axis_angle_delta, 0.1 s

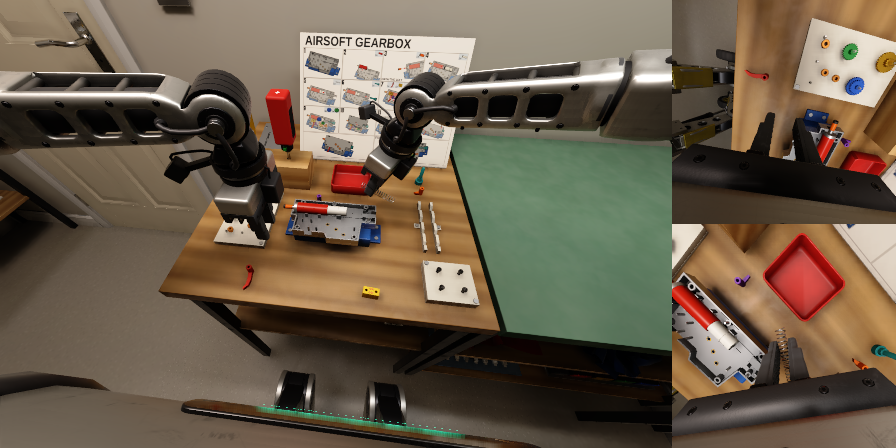R 510 -32 73, 14 22 -97, 85 -52 0, 13. L 360 160 102, 0 0 -100, 100 -1 0, 26. Base. Head 6 52. Camera 115 8 439, 61 6 -79, 11 -99 0

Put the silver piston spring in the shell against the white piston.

right position: -3.5 0.9 0.4; rotation: 0.00 0.02 1.00 18.5; gripper: 0.9
base: 0.0 0.0 0.0
